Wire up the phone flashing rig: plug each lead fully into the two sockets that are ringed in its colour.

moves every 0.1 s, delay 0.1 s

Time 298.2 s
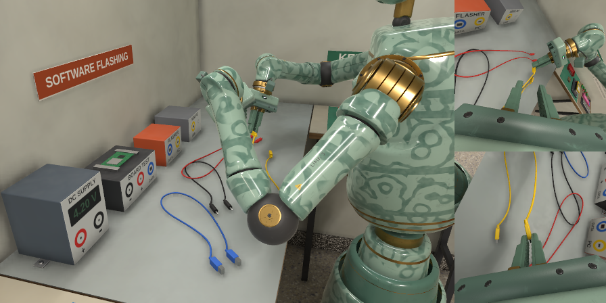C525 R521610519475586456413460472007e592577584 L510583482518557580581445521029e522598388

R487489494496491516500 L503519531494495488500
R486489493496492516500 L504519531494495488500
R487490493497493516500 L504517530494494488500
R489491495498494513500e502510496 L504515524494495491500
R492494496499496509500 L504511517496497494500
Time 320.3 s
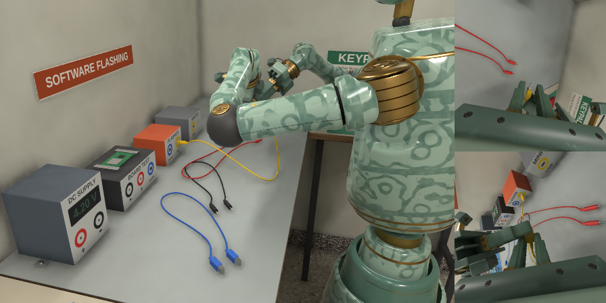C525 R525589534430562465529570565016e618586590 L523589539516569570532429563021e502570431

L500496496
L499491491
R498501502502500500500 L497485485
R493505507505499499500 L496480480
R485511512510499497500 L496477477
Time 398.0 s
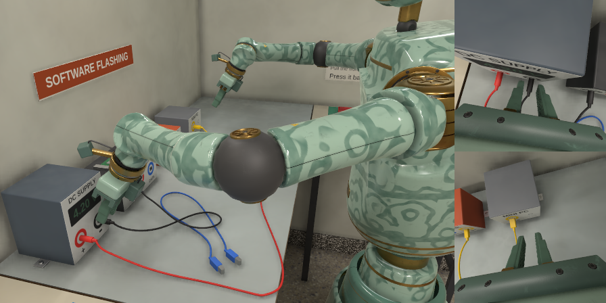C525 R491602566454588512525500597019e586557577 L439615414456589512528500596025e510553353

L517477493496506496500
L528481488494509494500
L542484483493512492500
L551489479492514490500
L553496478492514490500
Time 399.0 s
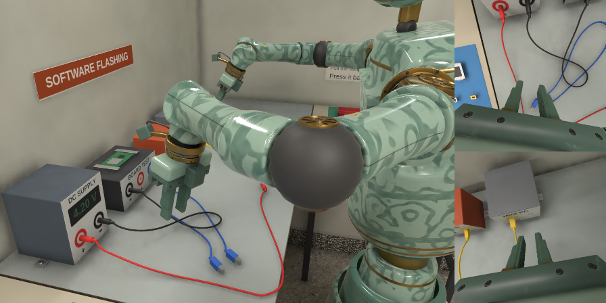C525 R491601566454588512525500597019e586557577 L480603396482598505565507576029e526542331

L547523480495515489500e518504485
L534524486496512491500
L519522492498508494500
L509515496499505496500
hold
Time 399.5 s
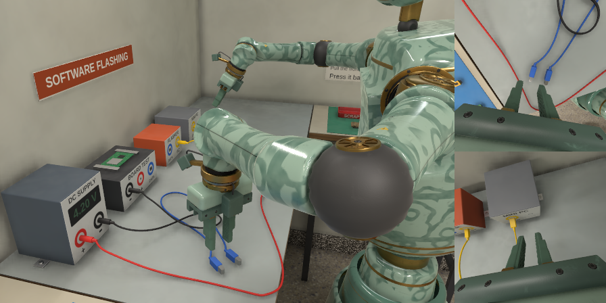C525 R491601566454588512525500597019e586557577 L500614388499600500581501559029e533545324

hold
hold
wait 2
L500500500
L499500501
hold
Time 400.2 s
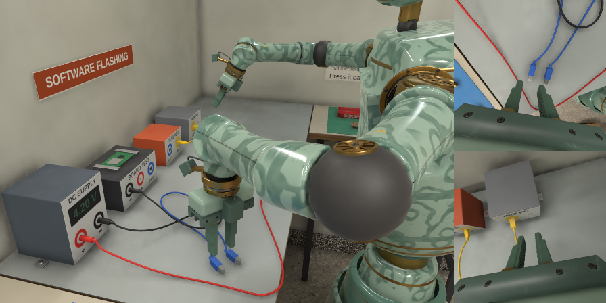C525 R491601566454588512525500597019e586557577 L501615387500600500582500557029e533546324

hold
hold
R501499500500500500511 L500505500
L500512501
L499518501500501500500
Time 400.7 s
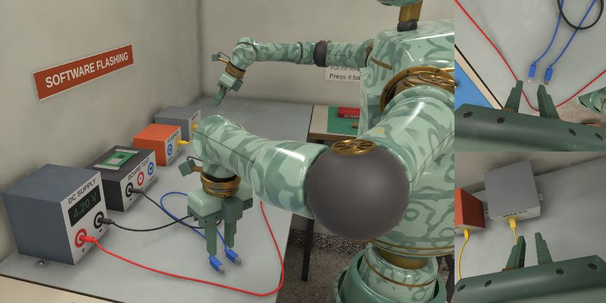C525 R491601566454588512525500597029e586557577 L500616388500600500582500557029e533546324

L499522501
L500521501500501500500
L501518500
L501513500
R500499499 L500508500500500501500
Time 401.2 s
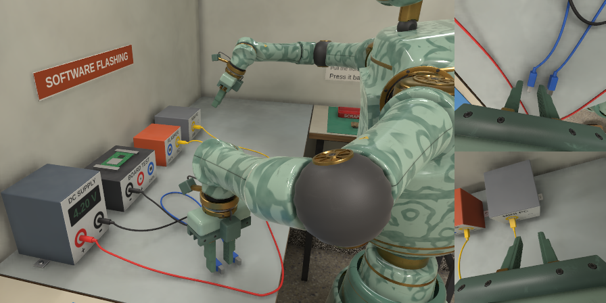C525 R491601566454588512525500597030e586557577 L500627388501600500583499556029e531549326

R500496494498498499500 L500504500
R500493487495496498500 L500501500500500500471
R499493476492494496500
R498495467490492495500
R498497463489491495500 L500496499
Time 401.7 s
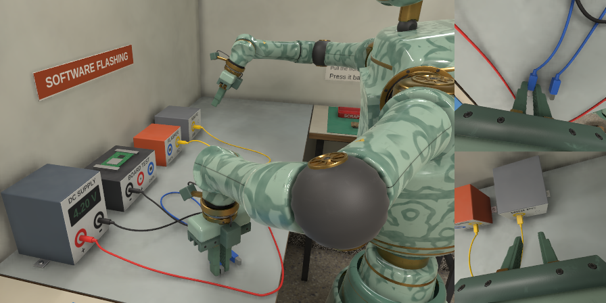C525 R491599560456590504520506598030e584556576 L500629388500600500583500556012e530550327

R499497463489491495500 L501491500
R499498462489491495500 L501484500
R499499463489491495500 L501480500500501500500
R499500463489491495500 L500481502500504501500
R500500463489491495500 L499484506501508502500
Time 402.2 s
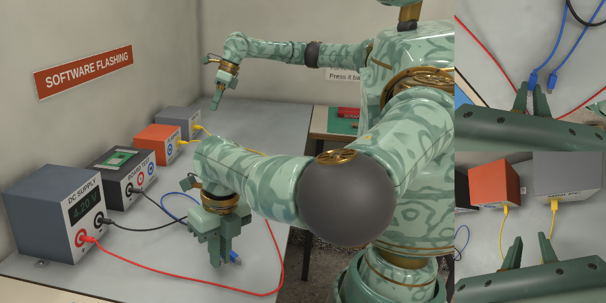C525 R489598540466592479505524597030e577557573 L500623388500600500583500556012e531548326

R500500462488491496500 L498485513502512502500
R499500463488491496500 L496483520503516503500
R499500464488491496500 L496485524502518504500e488491510
R500500464488491496500 L495487527502519504500e485490513
R500500464488491496500 L495489528502519504500
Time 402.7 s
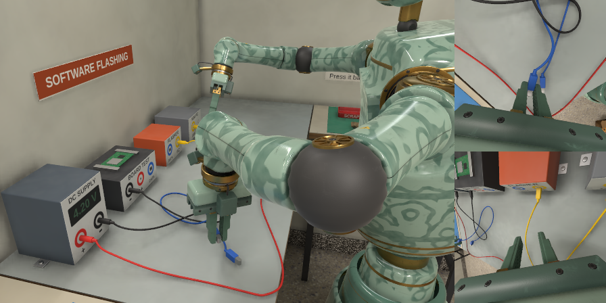C525 R489599520479587455493545589030e568561567 L498615396495600504594503534012e528545328

R500500463488492497500 L495490528502518505500
R500499463488492497500 L495491528502518505500
R500500464488492497500 L495492528502518505500
R500500464488491497500 L495493529502518505500
R500500465488492497500 L495494529501518505500
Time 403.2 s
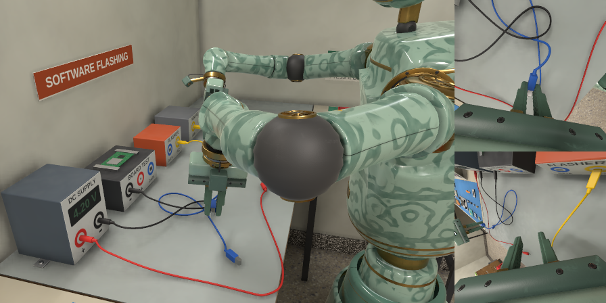C525 R488599501494575435483564575030e560567560 L496610411489599510599511501012e520542337

R501500465487492497500 L495494529501518506500
R501500465487492497500 L495494529501518507500
R501500464487492498500 L495494528501518507500
R501501464487493498500 L495494528500518506500
R501501465487493498500 L495495529500517506500
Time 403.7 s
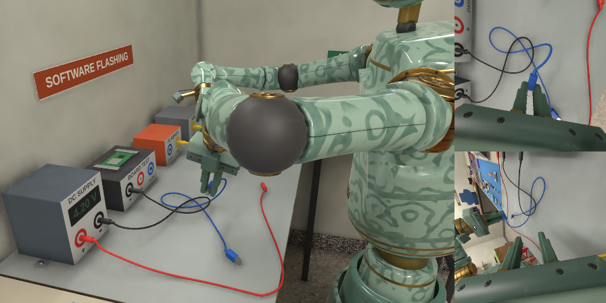C525 R488599481509558419477580555030e552573549 L493607427483597517592521468012e513540347

R502501466487493497500 L494495530500517507500
R503501466487493497500 L495495529499517508500
R503501467488493498500 L495495527499517507500
R503501473490494499500 L497497522500514506500
R503502481493496499500 L498498516500510504500
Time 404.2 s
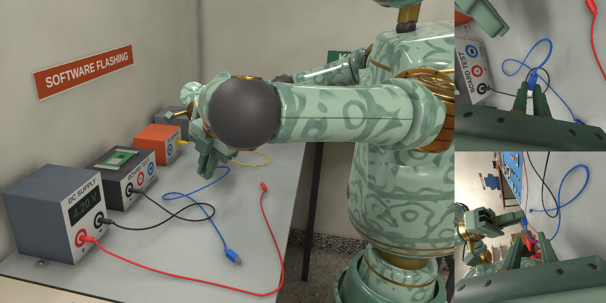C525 R489600463523537410476592531030e546578534 L490605443478595522574531440012e507538359

R503501491 L499498508500505502500
R502500498499500500500
hold
L501500500
hold
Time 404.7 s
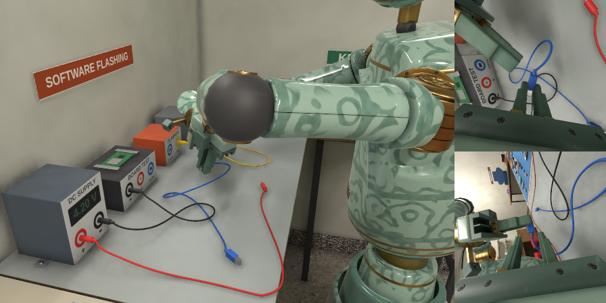C525 R490600458526530408475594524030e545580530 L489605447476594524567534434012e506537362

R500500500
hold
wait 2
R501501495
R502503491
R504505486500499500500
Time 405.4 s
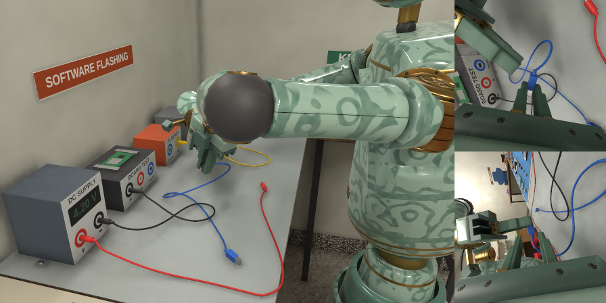C525 R490601457526530408475594524030e545580529 L489605447476594524567534434012e506537362

R505506484
R504505486
R504503489
R503502493
R501501496
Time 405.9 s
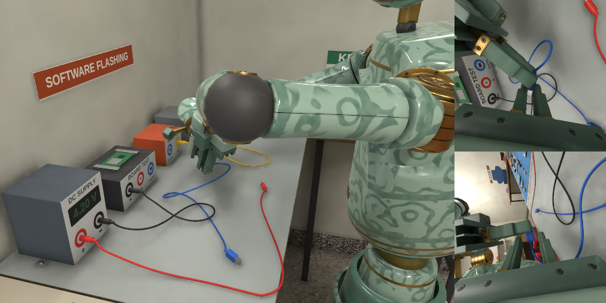C525 R492604450527530409475594524030e544582526 L489605447476594524567534434012e506537362

hold
hold
R501499500500500500469
hold
R501499500
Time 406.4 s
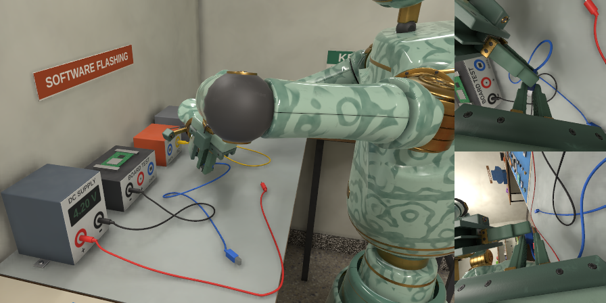C525 R492604449527530409475594524014e545583526 L489605447476594524567534434012e506537362

L501500500500500501500
L501500500500500501513
hold
hold
hold
L501498500
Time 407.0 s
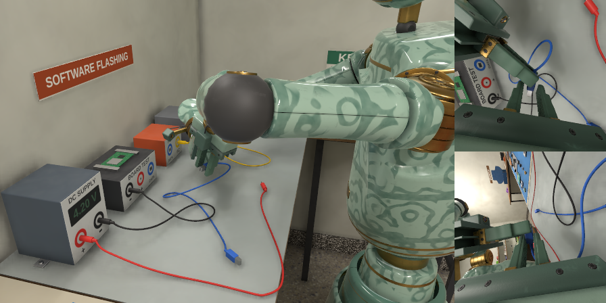C525 R492604449527530409475594524014e545583526 L489605447476594524567534434025e506537363

L503492498
R500500501 L505484496
R499500503503502500500 L507476494
R497501505507504501500 L508470493
R494502507512506502500 L509468492e508481490
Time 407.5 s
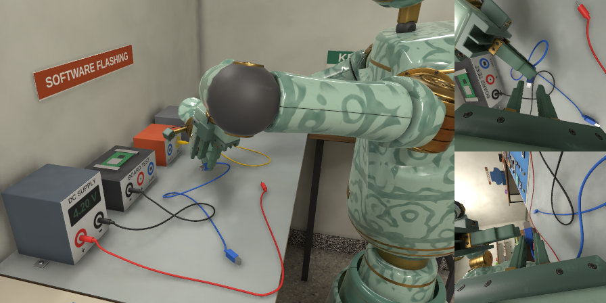C525 R492604450525533409476593527014e545583526 L491597445475594524567535434025e508534360

R491504509515508503500 L509470493e508481491
R489505510516509503500 L506481495
R488507510517510503500
R487508510517510503500 L500500500500500499500
R487506510516510504500
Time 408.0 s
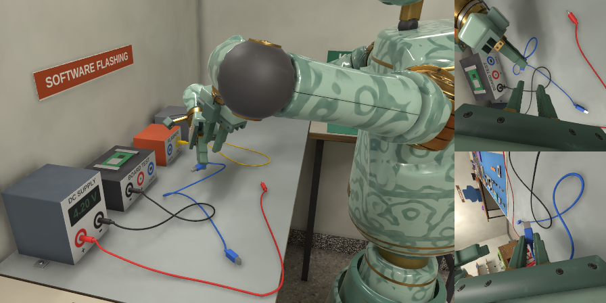C525 R486607455509559419478580556014e545577532 L494587442476594524567534434025e511527357

R488506509516510504500
R488507509516510504500
R487507509516511504500
R487507509516511504500
R487506509515511505500
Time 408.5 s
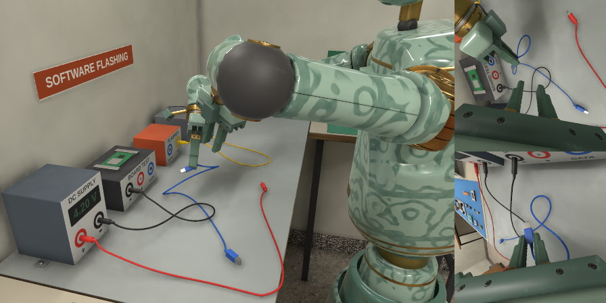C525 R479611460491580440486558580014e544571534 L494587443476594524567534434025e511527357

R488506509515511505500
R488507509515511505500
R487507509515511505500
R487507508515512506500
R488506508515512506500
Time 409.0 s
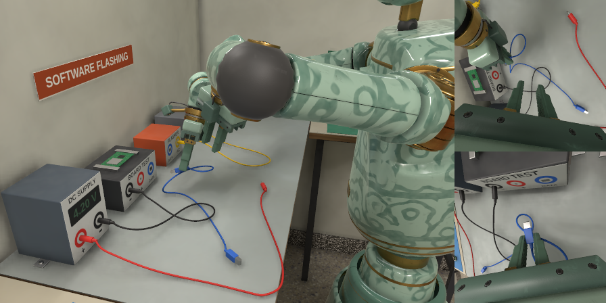C525 R472615465473591468500533594014e541564532 L494587443476594524567534434025e511527357

R488506508514512506500
R488506508514512506500
R488506508514511507500
R490505508514511507500
R492504506511509505500
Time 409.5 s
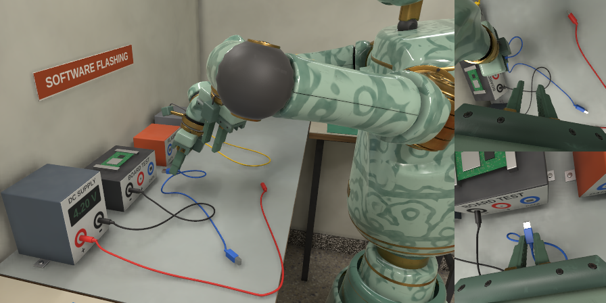C525 R465619470459591500518509598014e537560524 L494587443476594524567534434025e511527357

R494503504508506504500
R497502502505503502500
hold
hold
hold
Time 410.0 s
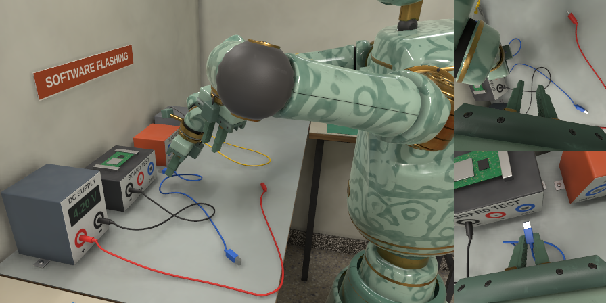C525 R463620471455588513526499597014e535558517 L494587443476594524567534434025e511527357

R498499501
R496499502
R493499503
R490499505499500501500
R491499504
R494499502
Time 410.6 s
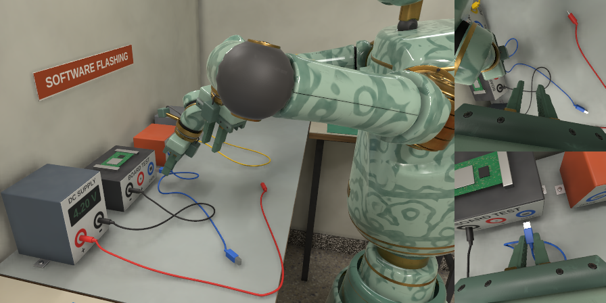C525 R459620473455588512526500597014e535559516 L494587442476594524567534434025e511527357

R496499501500499500500
R496500501
R496500502
R496500501
R495499501
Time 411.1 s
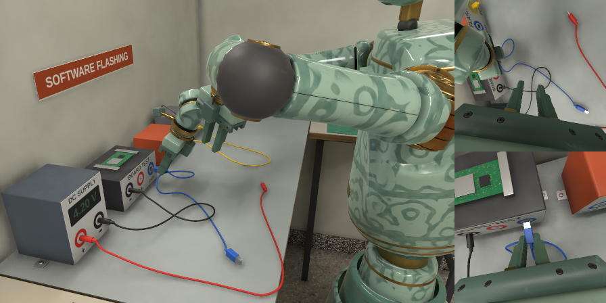C525 R456620474455588511525500597014e535559515 L494587443476594524567534434025e511527357

R495500501
R496500501500500501500
hold
hold
hold
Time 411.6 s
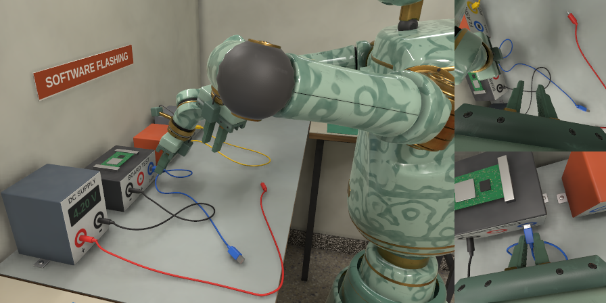C525 R455620474454588511525500597014e535559514 L494587443476594524567534434025e511527357

R496500501500500501500
R493500502
R491500502
R489501503501500502500
R488501503
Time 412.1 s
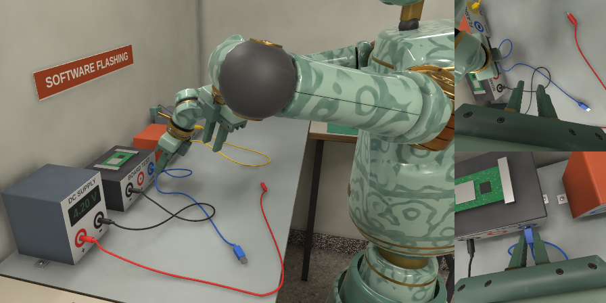C525 R454620475455588511525500597014e535559512 L494587443476594524567534434025e511527357

R490501503
hold
hold
R494500502
R498499501500499501500
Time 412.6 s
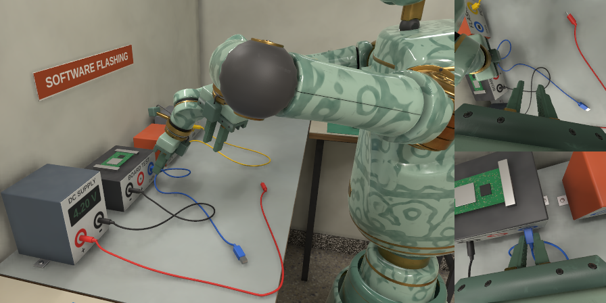C525 R453620475455588512525500597014e535559511 L495587443476594524567534434025e511527357

R500499500
R502499499500500500500
hold
hold
R501499499499499500514 L502492492
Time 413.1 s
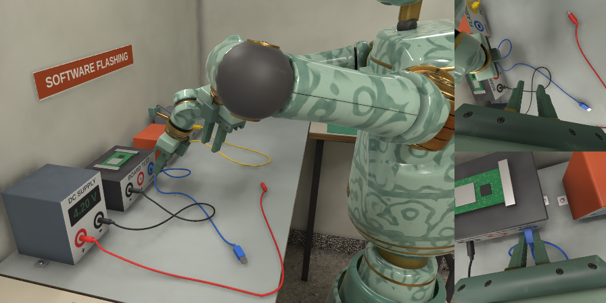C525 R453620475454588512525500597014e534559512 L494587443476594524567534434025e511527357

R501498499 L502485482
R504493499500500500500 L501481467
R507487498 L500481455
R513475496 L499482450
R516470496500499500520 L499483449
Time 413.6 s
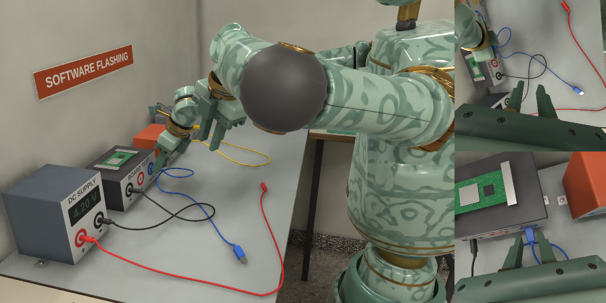C525 R455617474455588511525500597028e534558514 L493579427476594524567535434025e518526344

R511476496500496499500 L496486449
R508483494500492497500 L495488448
R512485486501487496500 L495488447
R518485479501483496500 L496488448
R521488474500481496500 L497491458
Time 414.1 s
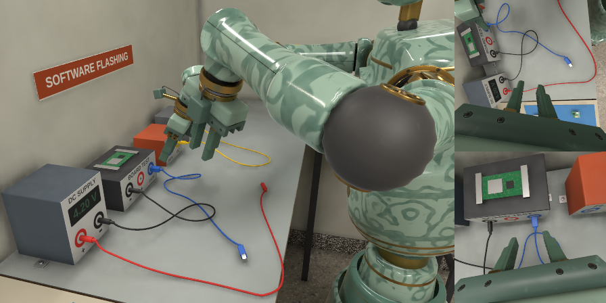C525 R462606469457590505510499599048e535550518 L491572400475594525567535434025e536532324

R521492473500481496500 L497494471
R522495473499481496500 L498497485
R522497472499481497500
R523498472499481498500 L501499499
R523499472499481498500 L501499500500500500500
